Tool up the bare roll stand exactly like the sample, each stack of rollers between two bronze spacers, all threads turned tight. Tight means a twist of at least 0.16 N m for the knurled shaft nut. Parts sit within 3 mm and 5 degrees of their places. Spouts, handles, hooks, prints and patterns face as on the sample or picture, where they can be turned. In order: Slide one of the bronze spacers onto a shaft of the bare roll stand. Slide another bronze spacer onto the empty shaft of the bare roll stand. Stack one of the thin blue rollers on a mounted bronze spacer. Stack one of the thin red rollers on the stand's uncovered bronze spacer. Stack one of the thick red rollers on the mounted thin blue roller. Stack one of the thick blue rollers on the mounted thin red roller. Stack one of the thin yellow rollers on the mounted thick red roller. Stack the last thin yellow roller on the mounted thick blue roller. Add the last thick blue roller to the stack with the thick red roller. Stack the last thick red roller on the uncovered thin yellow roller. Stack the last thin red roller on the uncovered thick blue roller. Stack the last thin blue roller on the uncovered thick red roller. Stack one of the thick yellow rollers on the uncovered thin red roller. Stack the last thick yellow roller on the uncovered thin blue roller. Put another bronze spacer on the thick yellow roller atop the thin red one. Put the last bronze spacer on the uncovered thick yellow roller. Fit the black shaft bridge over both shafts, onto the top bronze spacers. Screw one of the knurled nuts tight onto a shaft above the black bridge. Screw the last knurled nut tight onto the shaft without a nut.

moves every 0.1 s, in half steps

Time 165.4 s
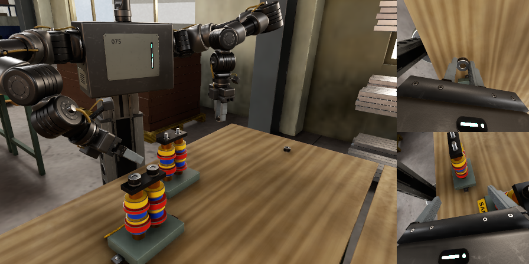C522 R454584418546567558578500438110e364521405 L521587504501600500552500414026e565494537

L429466412498494501500
L428466410500494500500
L430468409500494500500
L430470409500494500500
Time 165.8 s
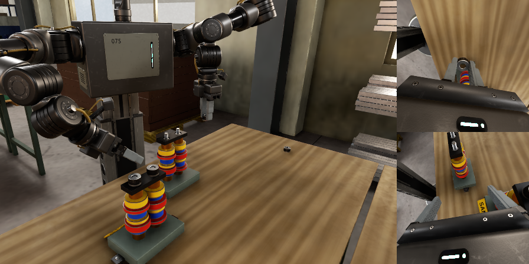C522 R454584418546567558578500438110e364520405 L507581486500600501555500417026e552488520

L430472409498494501500
L429474412498494501500e421482434
L428478410498494501500
L434484416
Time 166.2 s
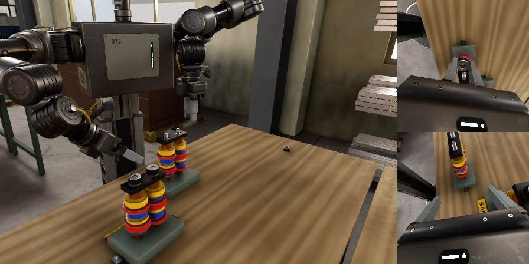C522 R454584418546567558578500438110e364521405 L494576469500600500558500419026e537485506

L448498433500496500500
L466510457
L486510480
L496504493
